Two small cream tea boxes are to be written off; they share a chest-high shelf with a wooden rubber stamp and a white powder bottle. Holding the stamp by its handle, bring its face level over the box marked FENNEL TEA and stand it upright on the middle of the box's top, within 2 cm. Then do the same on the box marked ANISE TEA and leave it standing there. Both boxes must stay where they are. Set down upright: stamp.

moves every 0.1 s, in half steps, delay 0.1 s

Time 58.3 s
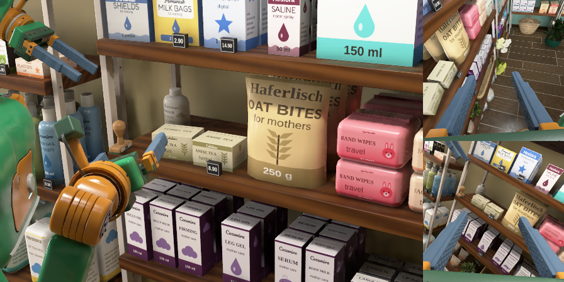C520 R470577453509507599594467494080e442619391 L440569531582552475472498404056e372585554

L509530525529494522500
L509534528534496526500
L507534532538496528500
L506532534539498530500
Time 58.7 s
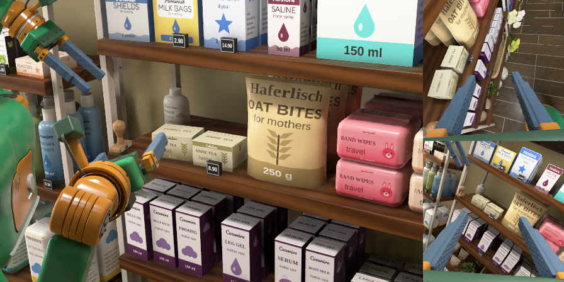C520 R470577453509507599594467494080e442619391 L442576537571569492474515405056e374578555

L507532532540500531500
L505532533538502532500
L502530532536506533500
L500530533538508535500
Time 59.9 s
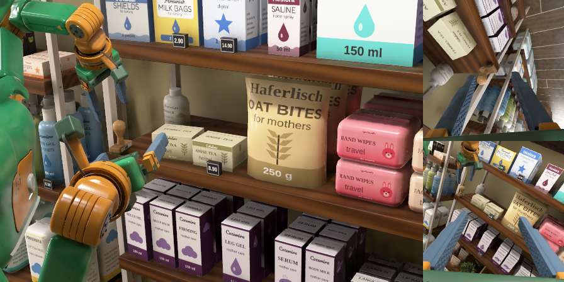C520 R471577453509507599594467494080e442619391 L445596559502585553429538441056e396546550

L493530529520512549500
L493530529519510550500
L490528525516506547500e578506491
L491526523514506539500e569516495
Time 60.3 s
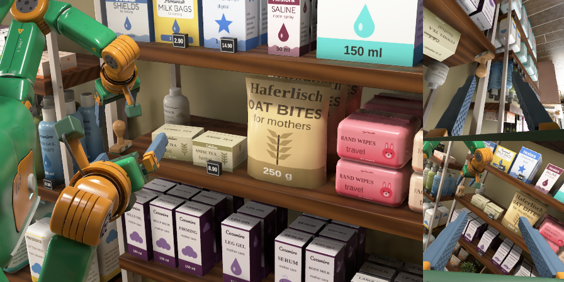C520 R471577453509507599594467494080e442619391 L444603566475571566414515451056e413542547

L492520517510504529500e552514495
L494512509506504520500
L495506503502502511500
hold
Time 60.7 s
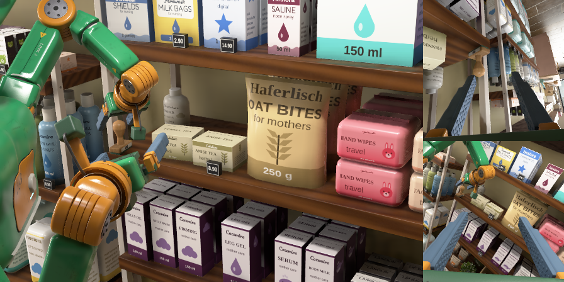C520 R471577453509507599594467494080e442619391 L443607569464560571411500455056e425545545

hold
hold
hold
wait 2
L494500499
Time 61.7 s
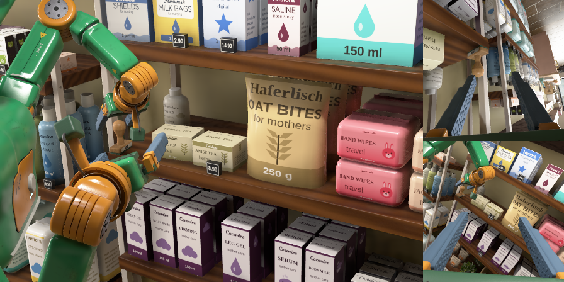C520 R470577453509507599594467494080e442619391 L443607569463560571411500454056e425545545

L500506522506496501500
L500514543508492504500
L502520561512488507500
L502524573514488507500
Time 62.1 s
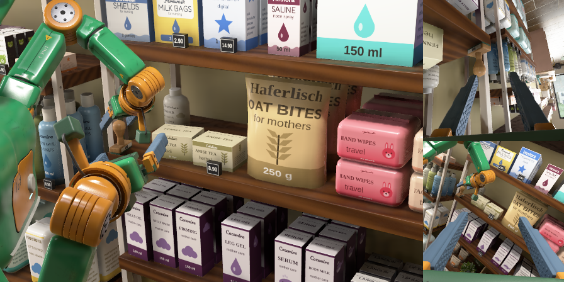C520 R470577452509507599594467494080e442619391 L443610576458556572413499450050e427547546

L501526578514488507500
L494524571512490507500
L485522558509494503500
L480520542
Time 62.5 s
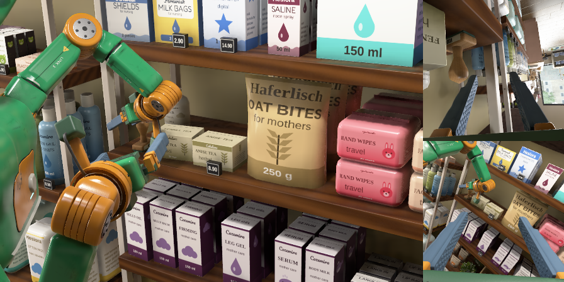C520 R471577453509507599594467494080e442619391 L443615592448547572419499442050e433554549

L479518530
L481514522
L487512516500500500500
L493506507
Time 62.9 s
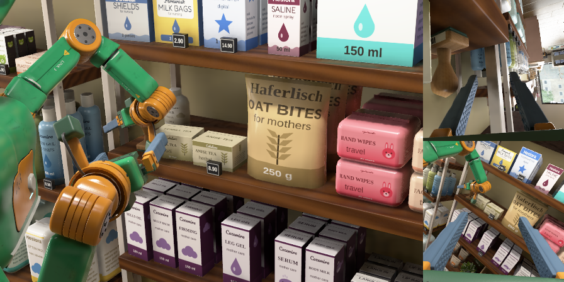C520 R470577453509507599594467494080e442619391 L439619599448546572419500441050e432558552

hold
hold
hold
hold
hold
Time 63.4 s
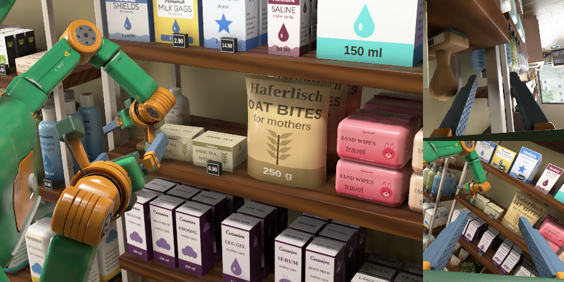C520 R471577453509507599594467494080e442619391 L439620599448546572419500441050e432558553

L499496496500504500494
L503490493500510500500
L507478486502518499500
L513470480502524499500
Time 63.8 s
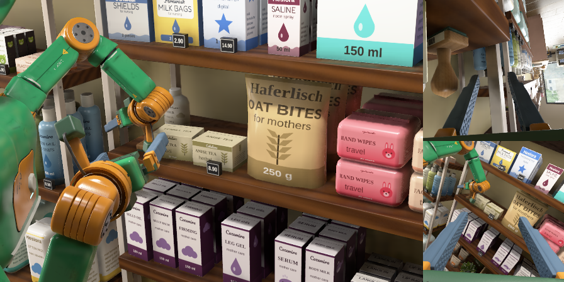C520 R471577453509507599594467494080e442619391 L439618599452546575416500446044e431557552

L515466476500530500500
L518466476501532502500e467476498
L522474478501534502500e467490508
L526484485500534500500
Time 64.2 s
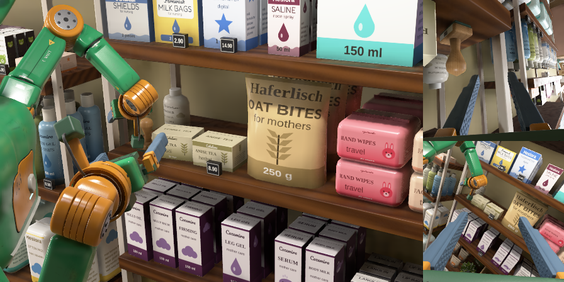C520 R470577453509507599594467494080e442619391 L444611593471545584406501467044e425551551

L529498493500534500500
L531510499500534500500
L532518505500534500500
L529522512500534500500
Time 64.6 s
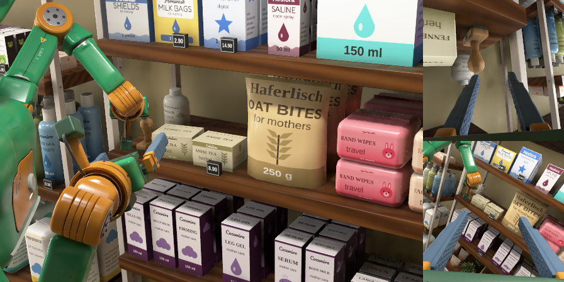C520 R471577453509507599594467494080e442619391 L451611592494545589400501493044e420549552

L524524522498532501500
L520524530498532501500
L515522533500528500500
L508518531499522498500
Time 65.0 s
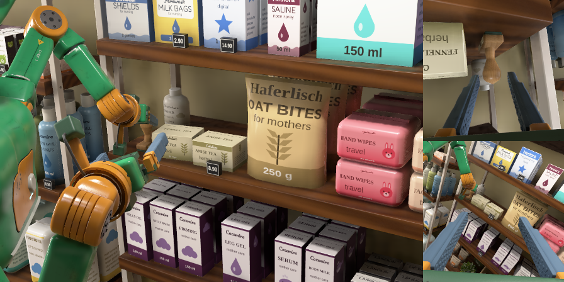C520 R471577453509507599594467494080e442619391 L456617598515545588401500517044e415551555

L504512524499516498500
L501506516500510500500
L500502507
L498500501500502500500
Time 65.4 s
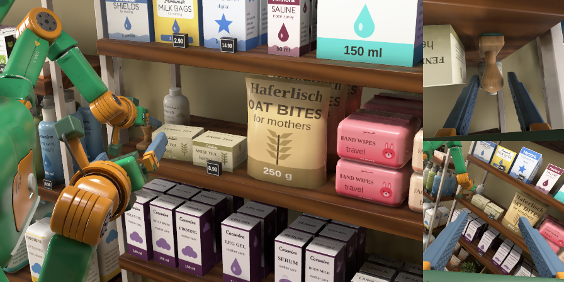C520 R470577453509507599594467494080e442619391 L458619603524545586404500527044e411552556

hold
hold
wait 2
L497498499502500499460
L497498499502500499460
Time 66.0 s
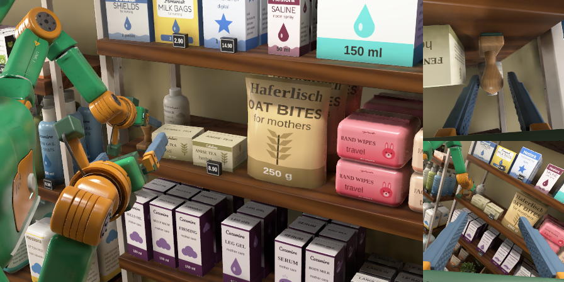C520 R470577453509507599594467494080e442619391 L458619603525545586404500528044e411552556

L498500497500500500462
L498500497
L498492497
L497480499
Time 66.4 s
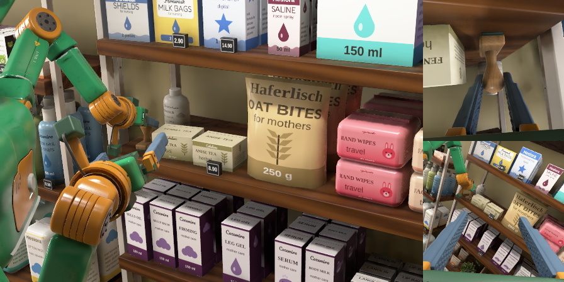C520 R470577453509507599594467494080e442619391 L458619603525545586404500528030e411552556

L497458499e480476484
L496436498e463474481
L500430493e457480483
L509438489502504499500e467492490
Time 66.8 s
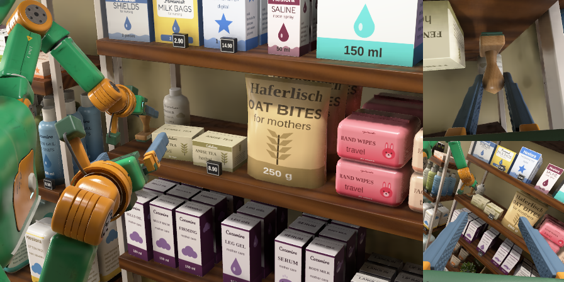C520 R471577453509507599594467494080e442619391 L458611604525546585404500528030e406547552

L528456481502508499500e485504503
L550474470502514499500e507510510
L565488460501518502500
L571494455500522500500
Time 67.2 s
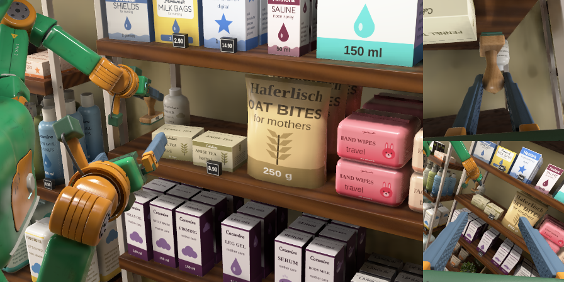C520 R470577453509507599594467494080e442619391 L464601599530545584406500533030e403547552

L562494459501520497500
L541494468502516499500
L521498481500510500500
L506500491
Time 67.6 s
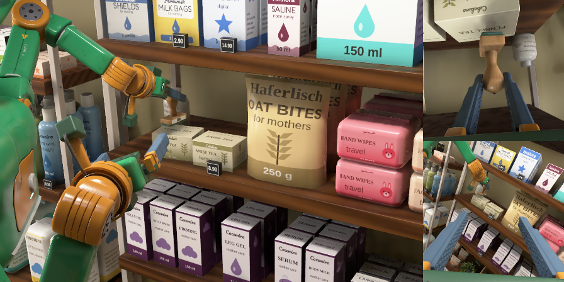C520 R471577453509507599594468494080e442619391 L477600591540545580411500545030e409547553

hold
hold
hold
L499502498
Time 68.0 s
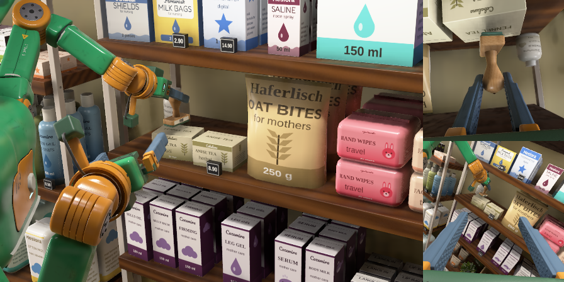C520 R470577453509507599594467494080e442619391 L478600591542545579412500547030e409548553

L499508498
L500514500
L500516500
L500514500
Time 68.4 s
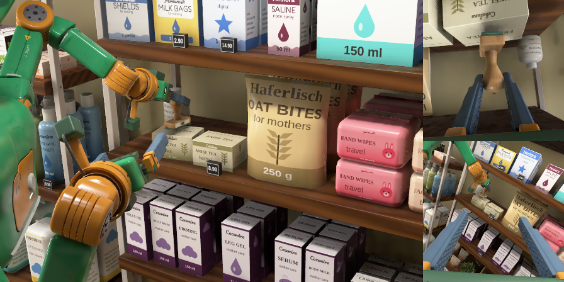C520 R471577453509507599594467494080e442619391 L479602591542545579412500547030e410549553

L499510498
L498504497
L498502497500500500514
hold
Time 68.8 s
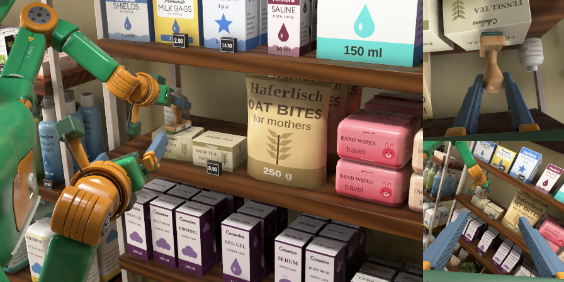C520 R471577453509507599594467494080e442619391 L479604591542545579412500547030e412550554

L497500499
hold
hold
hold
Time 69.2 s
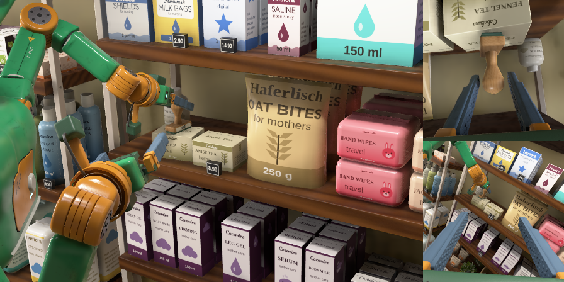C520 R471577453509507599594467494080e442619391 L479604591542545579412500547044e412550554

hold
hold
hold
L498498497
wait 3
L497500499502500499460
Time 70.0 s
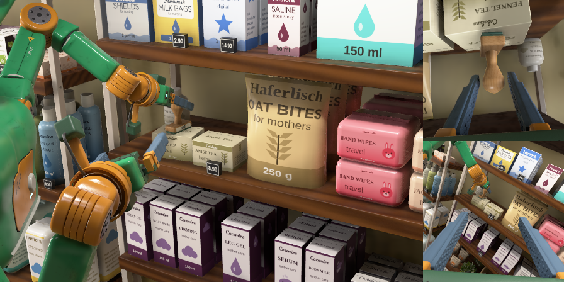C520 R471577453509507599594467494080e442619391 L479604591542545579412500547044e412550554

L497500499502500499460
L496500498500500500467
hold
L499494498
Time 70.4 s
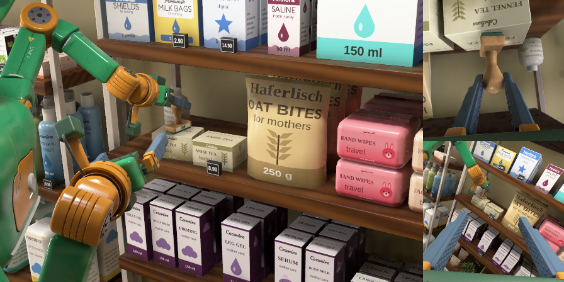C520 R471577453509507599594467494080e442619391 L479604591542545579412500547030e412550554

L502486496
L509478492
L516476485500502500500
L531478477502504499500
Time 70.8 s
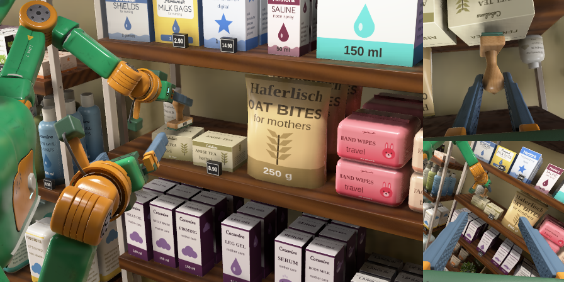C520 R471577453509507599594467494080e442619391 L481601590542545579412500547030e412549553

L546488467502508499500e536502493
L554496462500510500500e543510496
L557500460499510498500e546516496
L556500461501510497500e547520498
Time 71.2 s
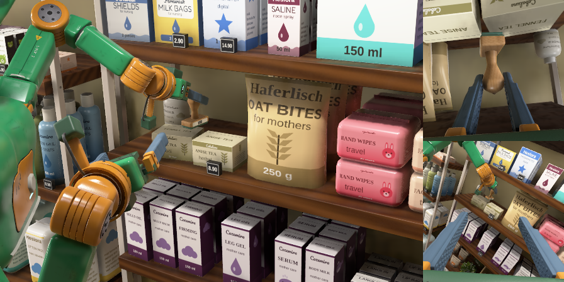C520 R471577453509507599594467494080e442619391 L491599583545545577414499551030e419548551

L554500462500510500500e544518495
L544498469500508500500e537512490
L528498477e524510493
L514498486501504497500
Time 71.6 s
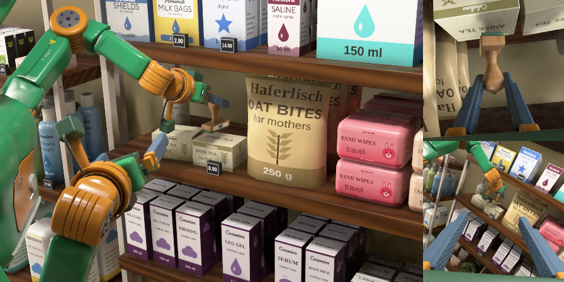C520 R471577453509507599594467494080e442619391 L502599576549545575417499555030e429551549

hold
hold
hold
hold
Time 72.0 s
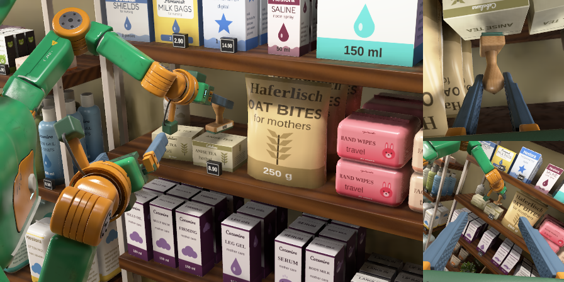C520 R470577453509507599594467494080e442619391 L503599575550545574417500556030e430552549

hold
L499504498
L497510499
L497516499
L497520499
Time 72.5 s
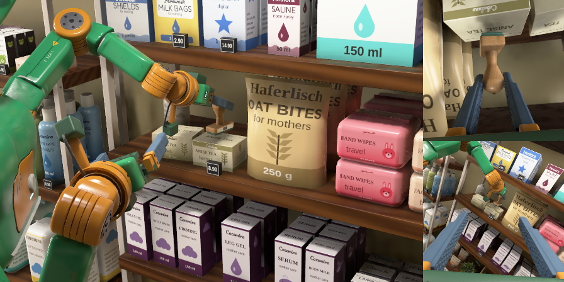C520 R471577453509507599594467494080e442619391 L503600575550545574417500556030e431552549

L496518498498500501500
L496512498
hold
L497502499
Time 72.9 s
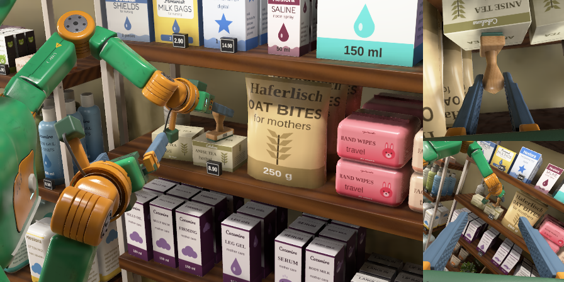C520 R471577453509507599594467494080e442619391 L503604575550545574417500556030e432554549

hold
hold
L497502499500500500521
hold
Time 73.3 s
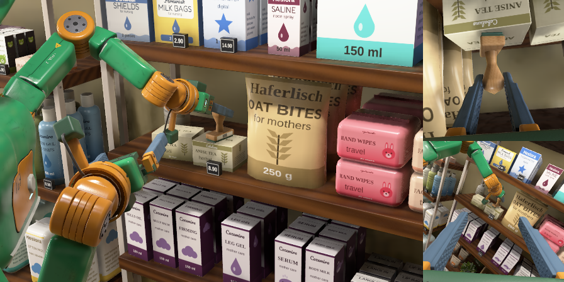C520 R470577452509507599594467494080e442619391 L503604575550545574417500556030e432554549

hold
L497498499
L496496498
L492494491
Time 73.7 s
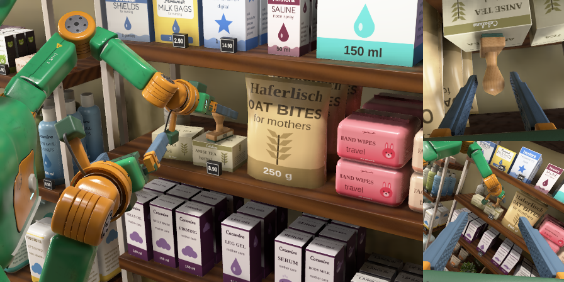C520 R471577453509507599594467494080e442619391 L503605575550545574417500556051e432554549

L486490483e498504504
L478482471e493504507
L471476459e493492500
L463478448497500502500
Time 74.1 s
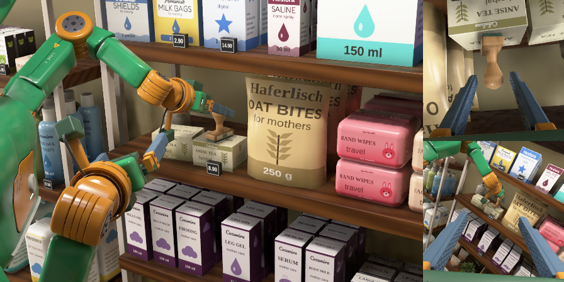C520 R471577453509507599594467494080e442619391 L501602571550545574417500556051e430554550

L458486439492500506500
L458494439489498509500
L459500445489498509500
L470504458490500507500
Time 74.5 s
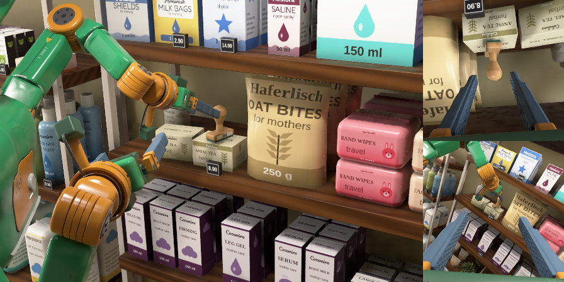C520 R470577453509507599594467494080e442619391 L493599559549550571417500556051e429549548

L481504474493500504500
L489502491
hold
hold
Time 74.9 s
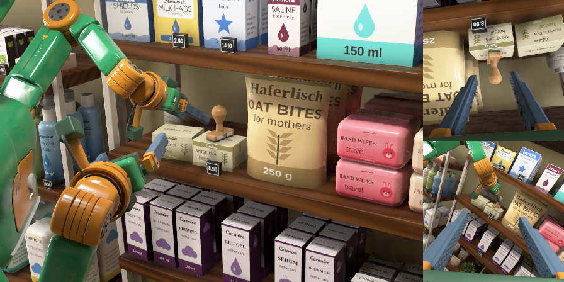C520 R471577452509507599594467494080e442619391 L488600553547555569417500556051e428547546

hold
hold
hold
hold
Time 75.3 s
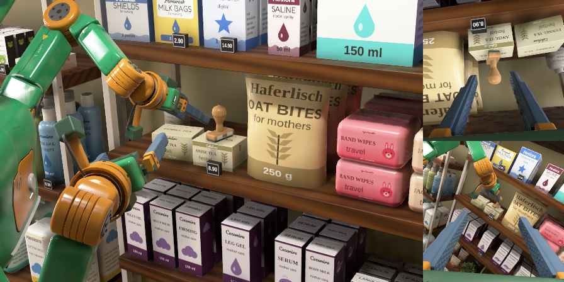C520 R471577453509507599594467494080e442619391 L488600553547555569417500556051e428547546

hold
hold
hold
hold
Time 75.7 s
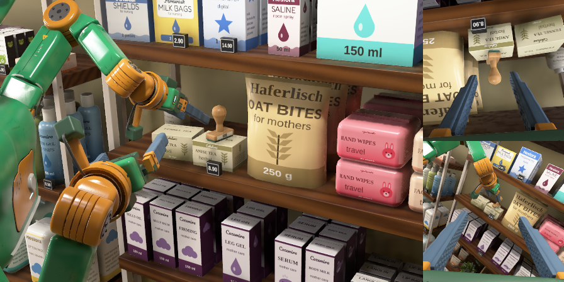C520 R471577453509507599594467494080e442619391 L488600553547555569417500556051e428547546

done
